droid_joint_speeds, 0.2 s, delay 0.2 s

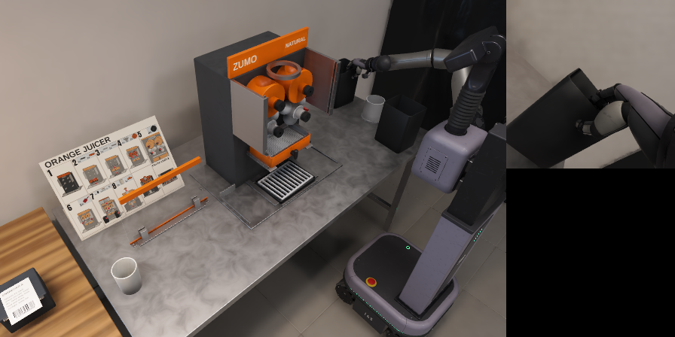R joints 134 43 29 86 57 24 -102, 675 -276 902, 42 -4 -91, 90 -8 43, 25, tips 12 21 104, 18 58 105, 4 58 106, -11 59 102. Torso joints 606. Base. Camera -277 1132 1775, 57 -47 -68, -64 -77 0

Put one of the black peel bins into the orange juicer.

[0.00, 0.00, 0.00, 0.00, 0.00, 0.00, 0.00, 0.90, 0.001, 0.014, 0.000, 0.000, -0.021, 0.000, 0.000, -0.025, 0.001, 0.000, -0.021, 0.000, 0.000, 0.000, 0.000, 0.00]
